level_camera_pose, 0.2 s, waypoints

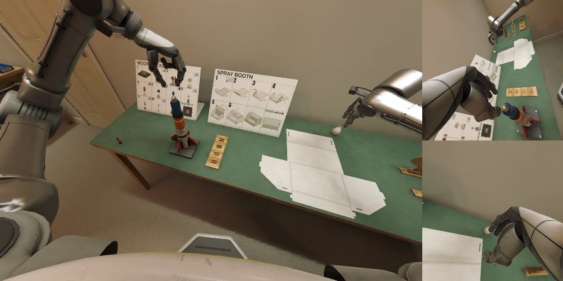R 602 415 475, 0 100 -1, 64 1 77, 47, tips 13 19 134, 26 82 136, 7 82 135, -11 43 71. L -137 229 458, 0 100 0, -97 0 -24, 29, tips 15 -28 134, 26 -73 136, 7 -73 136, -11 -44 70. Base. Camera 593, 0 76 65, 100 0 0
R651604369500600499564501577047t500500500i500500500m500500500r500500500 L466557364500600500403500476029t500500500i500500500m500500500r500500500 B500500500

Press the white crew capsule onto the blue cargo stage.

R661610376501600499568500573048 L466555365500600500403500474029i500499500r500500501
